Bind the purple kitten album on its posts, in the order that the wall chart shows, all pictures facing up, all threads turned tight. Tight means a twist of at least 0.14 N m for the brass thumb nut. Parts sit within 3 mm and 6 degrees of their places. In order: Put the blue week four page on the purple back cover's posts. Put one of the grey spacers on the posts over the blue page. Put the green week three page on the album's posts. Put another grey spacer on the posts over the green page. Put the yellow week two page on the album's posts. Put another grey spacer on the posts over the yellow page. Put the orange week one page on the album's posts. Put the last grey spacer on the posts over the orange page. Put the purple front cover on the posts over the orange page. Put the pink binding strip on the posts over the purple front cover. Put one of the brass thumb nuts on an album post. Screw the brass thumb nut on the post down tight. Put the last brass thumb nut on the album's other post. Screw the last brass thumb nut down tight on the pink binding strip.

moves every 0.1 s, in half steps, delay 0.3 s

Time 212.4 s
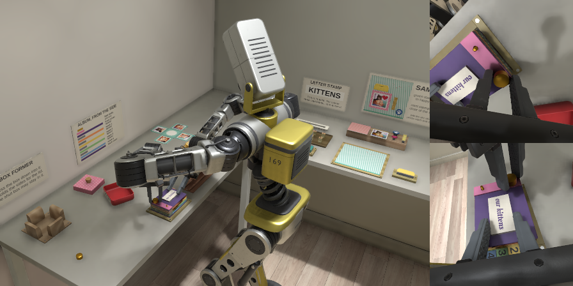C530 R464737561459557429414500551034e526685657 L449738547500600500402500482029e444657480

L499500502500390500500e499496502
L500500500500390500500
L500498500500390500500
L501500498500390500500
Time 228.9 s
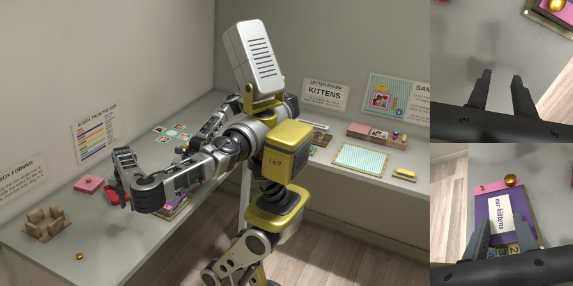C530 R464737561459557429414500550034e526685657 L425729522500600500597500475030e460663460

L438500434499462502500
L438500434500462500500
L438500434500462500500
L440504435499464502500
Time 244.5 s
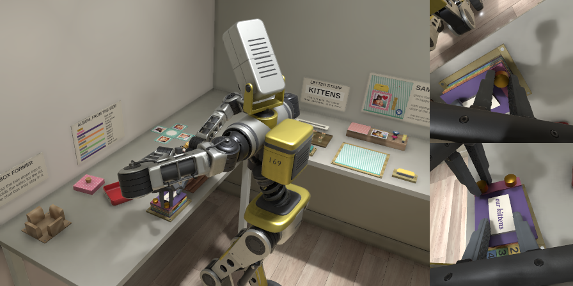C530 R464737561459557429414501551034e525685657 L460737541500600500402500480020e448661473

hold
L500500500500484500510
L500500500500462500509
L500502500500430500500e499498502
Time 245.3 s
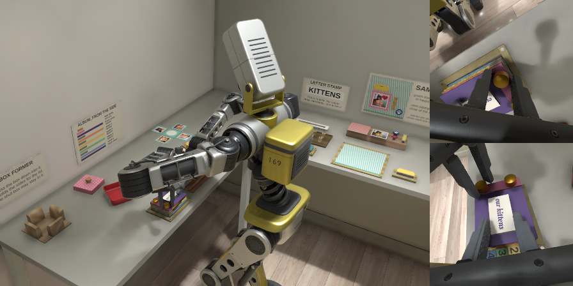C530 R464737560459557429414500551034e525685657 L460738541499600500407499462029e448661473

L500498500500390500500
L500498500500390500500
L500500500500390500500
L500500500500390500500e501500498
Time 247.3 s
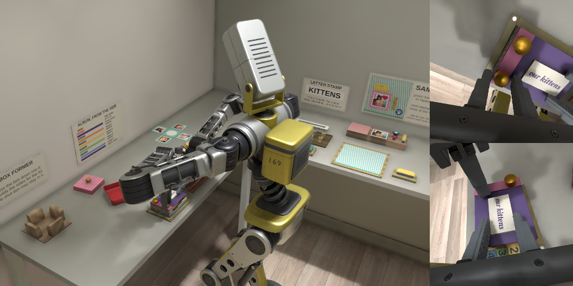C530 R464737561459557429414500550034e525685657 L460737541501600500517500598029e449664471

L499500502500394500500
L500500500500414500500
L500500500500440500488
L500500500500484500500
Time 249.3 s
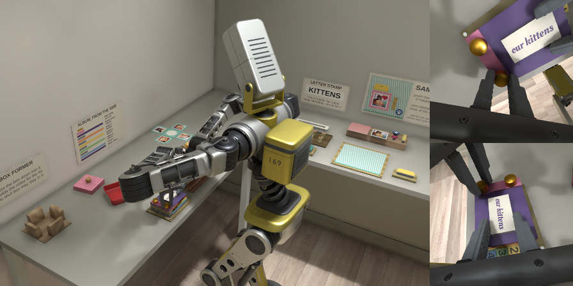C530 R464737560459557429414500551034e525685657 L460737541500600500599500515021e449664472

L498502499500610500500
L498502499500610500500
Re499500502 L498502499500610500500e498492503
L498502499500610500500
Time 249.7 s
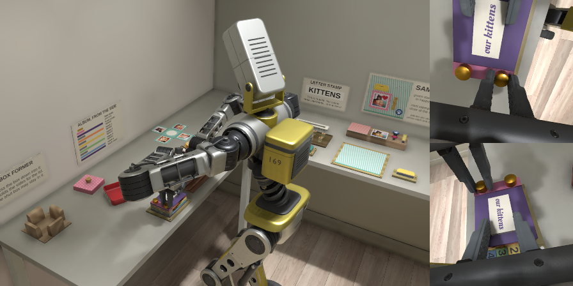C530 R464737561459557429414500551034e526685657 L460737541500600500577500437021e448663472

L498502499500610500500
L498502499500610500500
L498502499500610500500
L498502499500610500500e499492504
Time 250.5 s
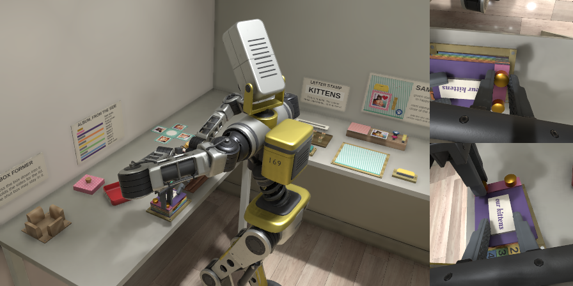C530 R464737560459557429414501551034e525685657 L460737541500600500423500436021e448661473

L500502500500562500500
L500502500500532500500
hold
hold
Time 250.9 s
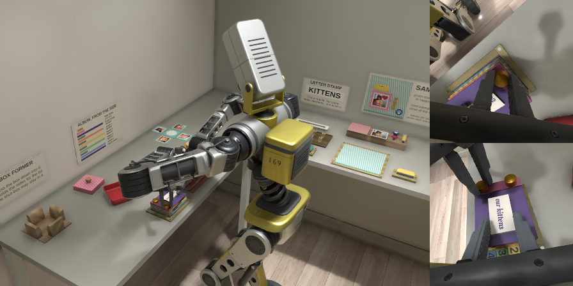C530 R464737560459557429414501551034e525685657 L460737541500600500400500492021e448661473

L500502500500484500510
L500502500500462500509e499496502
L500502500500430500500
L500500500500402500500
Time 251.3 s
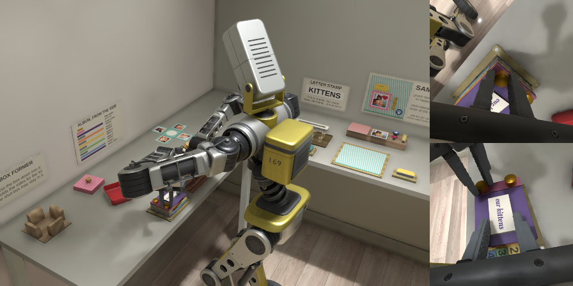C530 R464737561459557429414500551034e525685657 L460737541500600500400500499021e448661473

L500498500500392500500
L500498500500390500500
L500500500500390500500e501498503
L500500500500390500500
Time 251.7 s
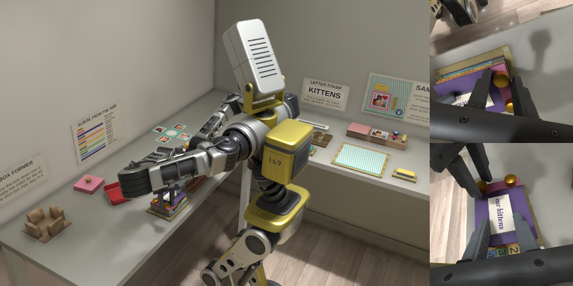C530 R464737560459557429414500550034e526685657 L460738541500600500417500445030e448661473

L499500502500390500500
L500500500500390500500
L500500500500390500500
L500500500500390500500e502500497
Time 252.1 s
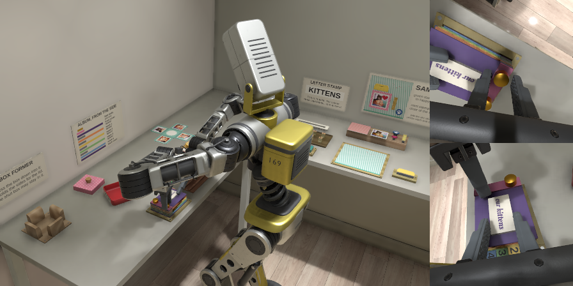C530 R464737560459557429414500550034e525685657 L460737541500600499485499401030e448661473

L500500500499390502500
L500500500499390502500
L500500500500390500500
L500500500502388501500e501502496
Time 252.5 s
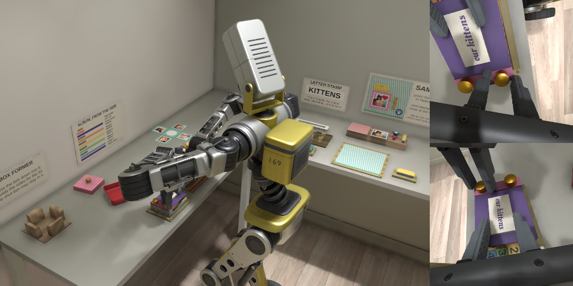C530 R464737560459557429414500550034e525685657 L460737541501600499563499422030e448663472

L500500500500388500500
L500500500500390500500
L500500500500390500500
L500500500500390500500e500500500
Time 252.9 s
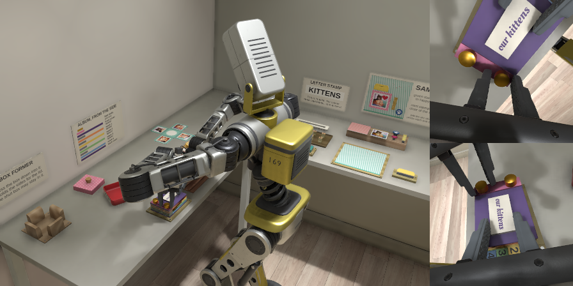C530 R464737560459557429414500550034e525685657 L460737541500600500600500494030e449663472

L500500500500390500500
L500500500500390500500
L500500500500390500500
L500500500500390500500e499498502
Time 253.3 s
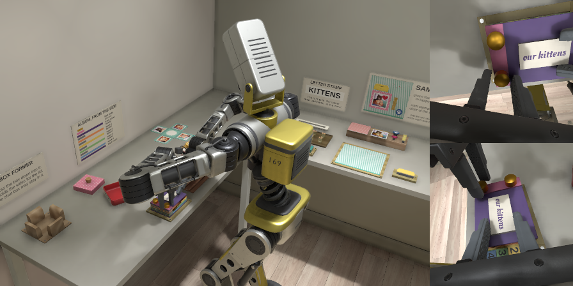C530 R464737560459557429414500550034e525685657 L460737541501600500571499570030e449664472

L500500500500390500500
L500500500500390500500
L500500500500390500500
L500500500500394500500
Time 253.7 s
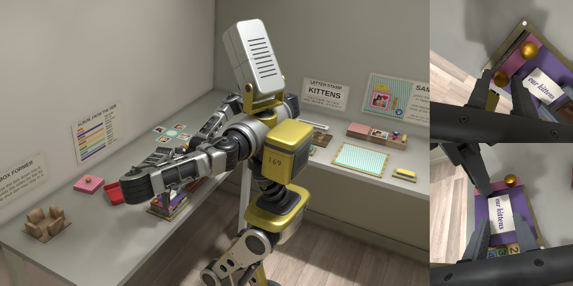C530 R464737560459557429414500550034e525685657 L460737541500600501497499600030e449664471

L500500500500414500500
L500500500500442500486
L500500500500484500500e497492505
L500500500500526500500
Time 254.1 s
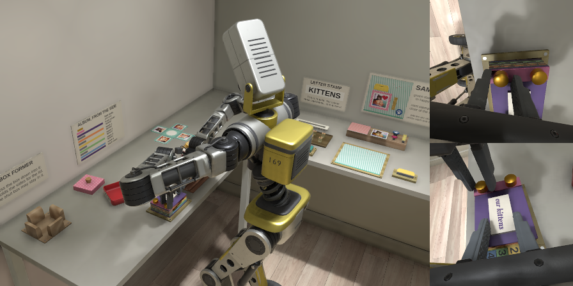C530 R464737560459557429414500550034e525685657 L460737541500600501426499567030e449665471

L500500500500566500500
L500500500500596500494
L500500500500608500500
L500500500500610500500
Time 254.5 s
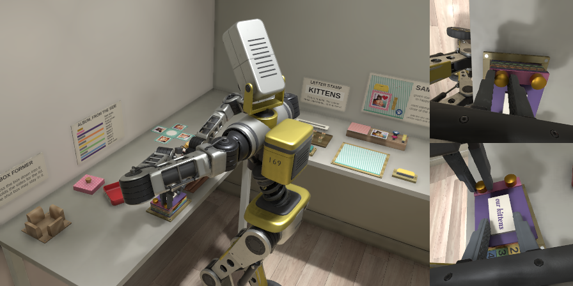C530 R464737561459557429414500550034e525685657 L460737541500600501426499567020e449665471

L500500500500610500500
L500500500500610500500e496492502
L500500500500610500500
L500500500500610500500
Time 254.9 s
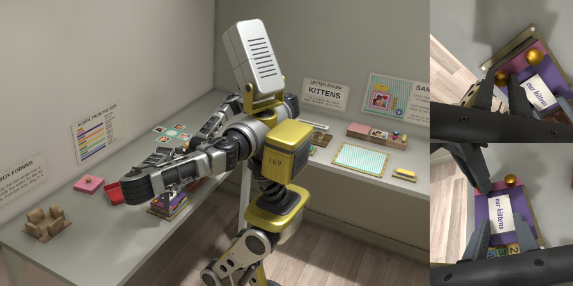C530 R464737561459557429414500550034e525685657 L460737541500600501497499600020e449665471

L500500500500610500500
L500500500500610500500
L500500500500610500500e496494502
L500500500500610500500
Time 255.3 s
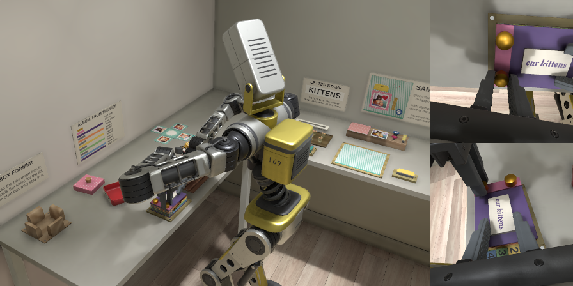C530 R464737560459557429414500551034e525685657 L460737541500600500578500562020e449664472

L500500500500612500500
L500500500500612500500
L498500499500610500500e497494501
L498500499500610500500
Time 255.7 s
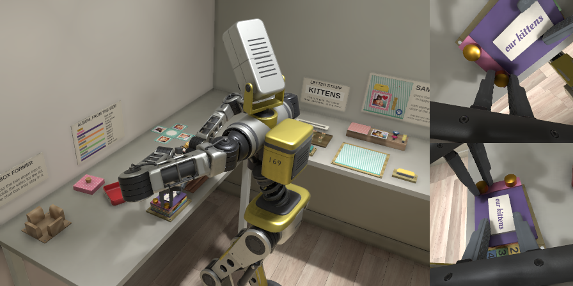C530 R464737560459557429414500551034e525685657 L460737541500600500599500484020e448663472

L498502499498610499500
L500502500498610499500
Re499500502 L500500500500610500500e499494502
L498502499500610500500
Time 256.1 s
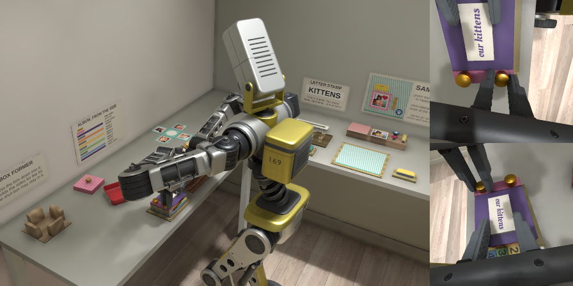C530 R464737560459557429414500551034e525685657 L460737541500600500563500422020e448662472

L500502500500610500500
L500502500500610500500
L500502500500610500500e499492504
Re504508501 L500502500500610500500
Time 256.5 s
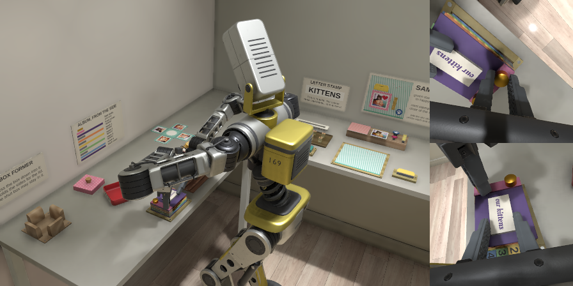C530 R464737560459557429414500551034e525685657 L460738541500600500485500401020e448662473

L499502502500610500500
L499502502500606500500
L500502500500586500500
L500502500500562500500
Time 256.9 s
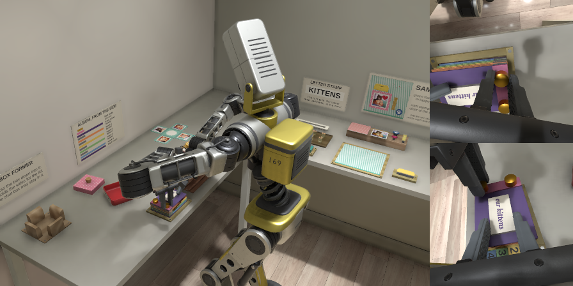C530 R464737560459557429414500551034e526685657 L460738541499600500417500445020e448661473

L500502500500534500500
hold
hold
L500502500500482500510
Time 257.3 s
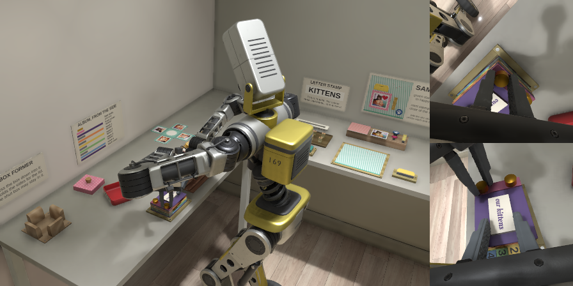C530 R464737560459557429414500551034e526686657 L460738541500600500400500499020e448661473

L500502500500460500509
L500500500500430500500e499498504
L500498500500404500500
L500500500500392500500
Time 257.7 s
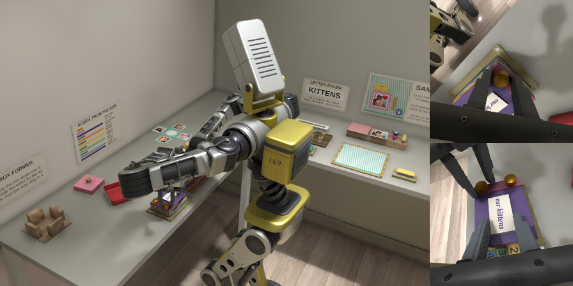C530 R464737560459557429414500551034e526686657 L460738541500600500400500492030e448661473

L500500500500390500500
L500500500500390500500e499500504
L500500500500390500500
L500500500500390500500
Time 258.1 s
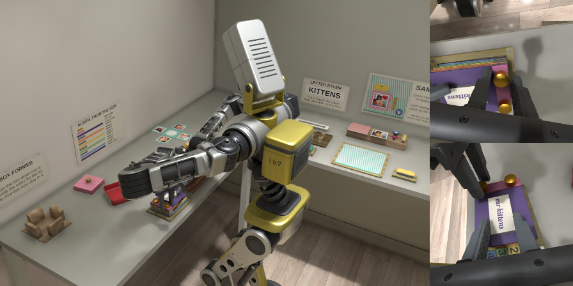C530 R464737560459557429414500551034e526686657 L460738541499600500430499429029e448661473

L500500500500388500500
L500500500500388500500
L500500500500390500500e503500499
L500500500500390500500
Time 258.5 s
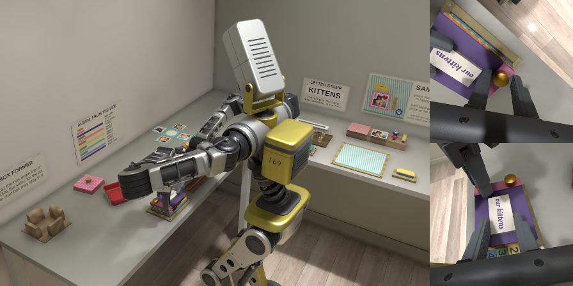C530 R464737560459557429414500550034e526686657 L460738541500600499505499400029e448662473

L500500500500390500500
L500500500500390500500
L500500500500390500500e499500497
L500500500500390500500
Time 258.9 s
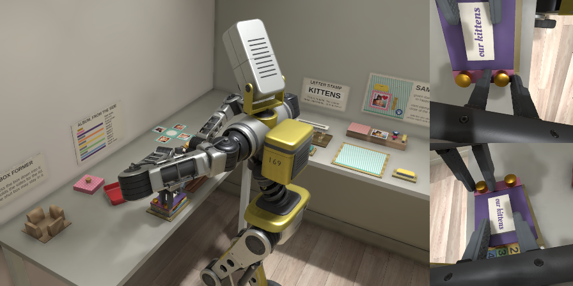C530 R464737560459557429414500550034e526686657 L460738541500600499578499437029e448663473

L500500500500390500500
L500500500500390500500
L500500500499390502500e498500499
L500500500499390502500
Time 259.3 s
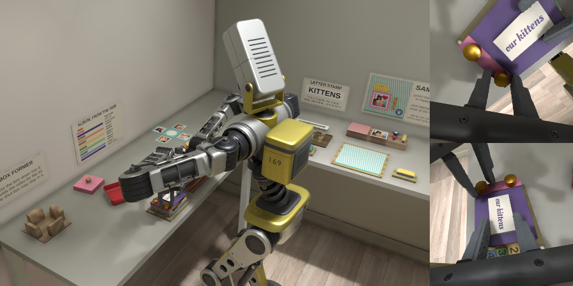C530 R464737560459557429414500550034e526686657 L460738541501600500599499515029e449663472

L499500502500390500500
L500500500500390500500
L500500500500388500500e499498502
L502500501500388500500
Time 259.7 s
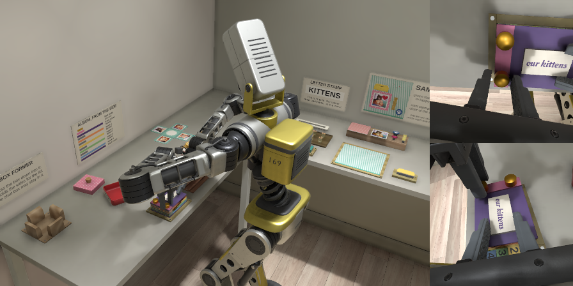C530 R464737560459557429414500550034e526686657 L460738541500600500547500589029e449664472

L500500500500390500500
L500500500500390500500
L500500500500394500500
L500500500500414500500
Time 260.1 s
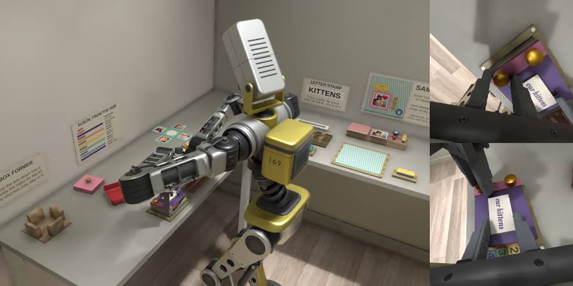C530 R464737560459557429414500550034e526686657 L460738541500600500465500594029e449665471

L500500500500442500486
L500500500500484500500
L500500500500524500500e498494503
L500500500500562500500
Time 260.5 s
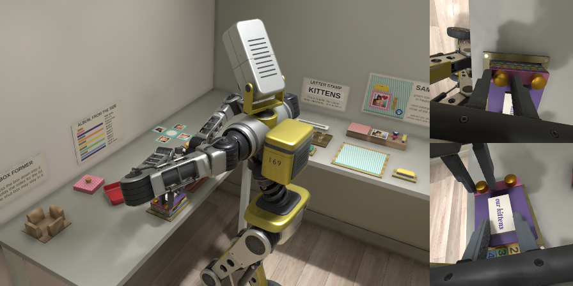C530 R464737560459557429414500550034e526686657 L460738541500600501418500558028e449666471

L500500500500590500500
L500500500500600500500
L500500500500600500500
L500500500500600500500e497494501
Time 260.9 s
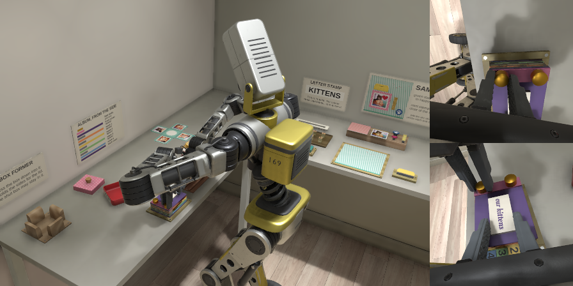C530 R464737561459557429414500550034e526686657 L460738541500600501437500578020e449665471

L500500500500602500500
L500500500500602500500
L500500500500600500500
L500500500500600500500e497494501
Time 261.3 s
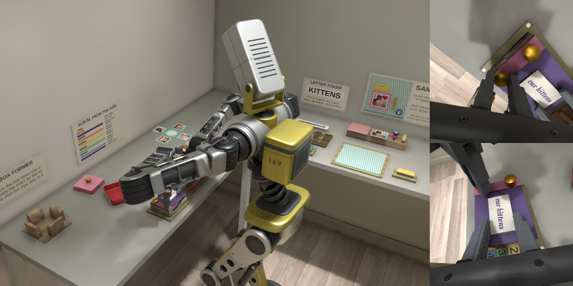C530 R464737561459557429414500551034e526686657 L460738541500600500508500600020e449665471

L500500500500602500500
L500500500500602500500
L500500500501600498500
L500500500501600498500e497494501
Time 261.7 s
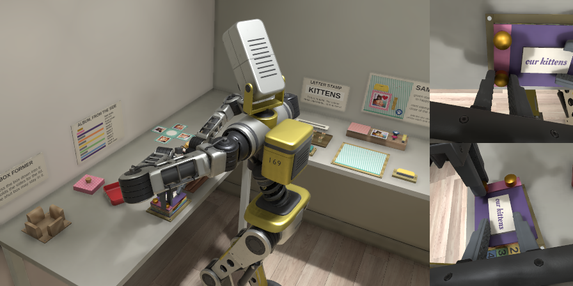C530 R464737561459557429414500550034e526686657 L460738541500600500581500559020e449664472

L500500500500602500500
L500500500500602500500
L500500500500600500500
L500500500500600500500
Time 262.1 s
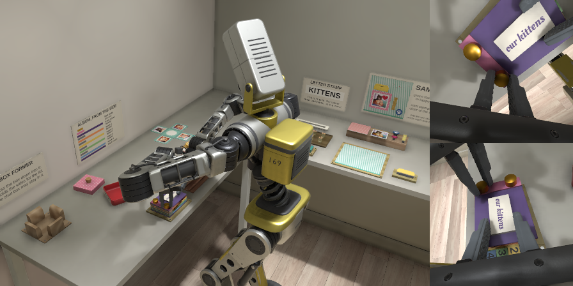C530 R464737560459557429414500551034e526686657 L460738541500600500600500497020e449663472

Re498500499 L500500500500602500500e499492502
L500500500500602500500
L500500500498598499500
L500500500498580499500
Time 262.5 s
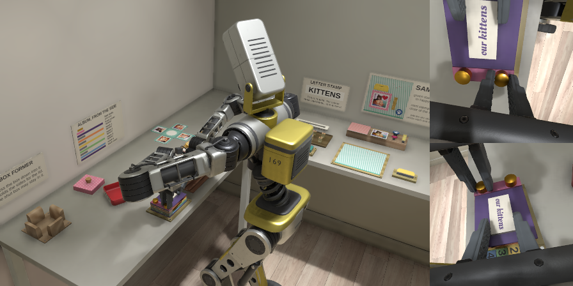C530 R464737561459557429414500550034e526686657 L460738541500600500570500429020e448663472

L500500500500560500500
L500500500500534500500
hold
hold
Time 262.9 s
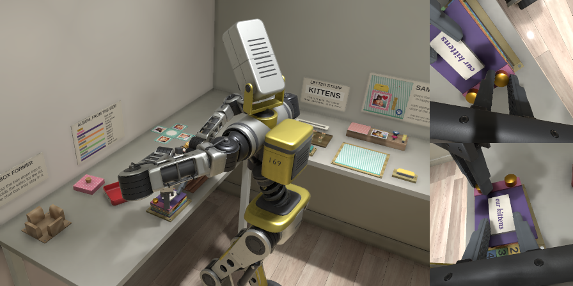C530 R464737561459557429414500550034e526686657 L460738541500600500513500401020e448662473

L500502500500516500500
L500504500500538500500
L500504500498568499500e497492508
L500504500498596499500
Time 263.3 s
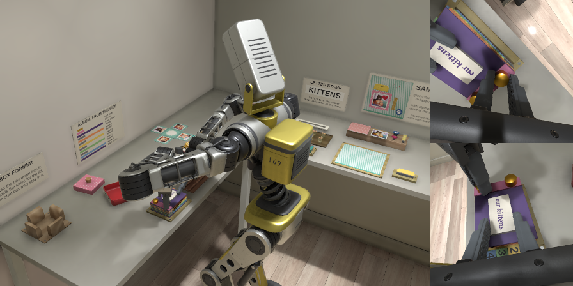C530 R464737561459557429414500550034e526686657 L460738541500600500501500400020e448662473

L500504500500608500500
L500504500500612500500
L500504500500612500500e499494502
L500504500500608500500
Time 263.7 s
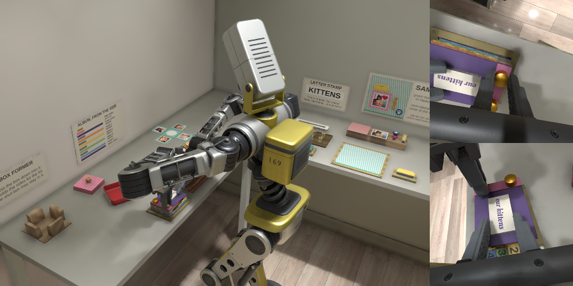C530 R464737561459557429414500550034e526686657 L460738541500600500447500415020e448661473

L500504500500588500500
L500504500500562500500
L500504500500534500500
hold
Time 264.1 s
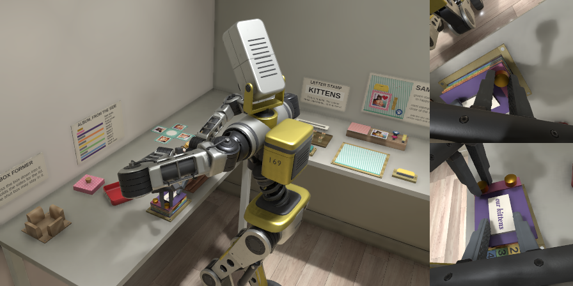C530 R464737561459557429414500550034e526686657 L460738541500600500402500479020e448661473

hold
L500502500500484500510
L500500500500462500500
L498498499500434500500
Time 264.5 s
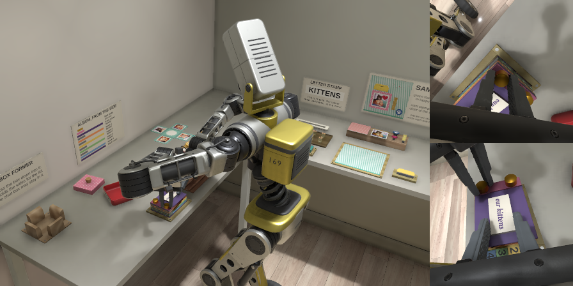C530 R464737561459557429414499550034e526686657 L460738541500600500400500500020e448661473

L498498499500410500500e501496503
L500500500500398500500
L500500500500396500500
L501500498500396500500
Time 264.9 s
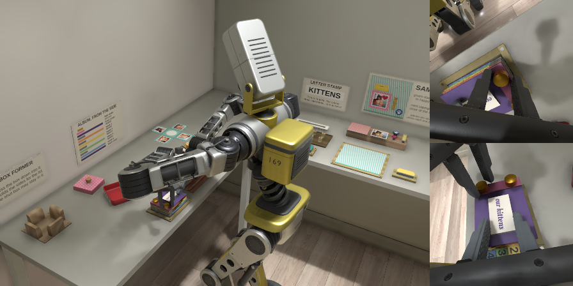C530 R464737561459557429414500550034e526686657 L460738541500600500407500464030e448661473

L500500500500396500500
L500500500500396500500
L500500500500396500500e502500501
L500498500500396500500
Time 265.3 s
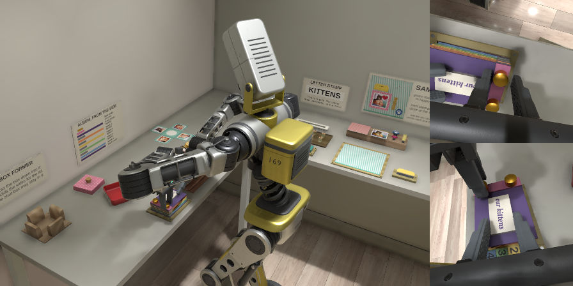C530 R464737561459557429414500550034e526686657 L460738540500600500460500409030e448661473

L499498502500396500500
L500500500500396500500
L500500500500398500500e498500499
L500500500500398500500
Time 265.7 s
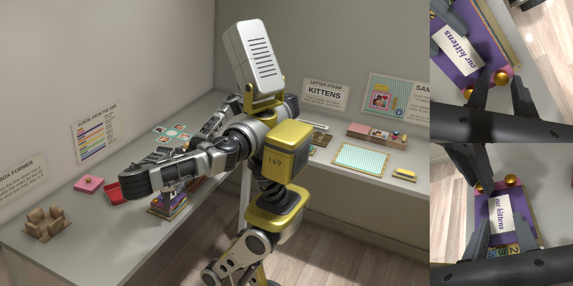C530 R464737561459557429414500550034e526686657 L460737541500600500545500411030e448662472

L500500500500400500500
L500502500500416500500
L500500500500442500485
L500500500500484500500
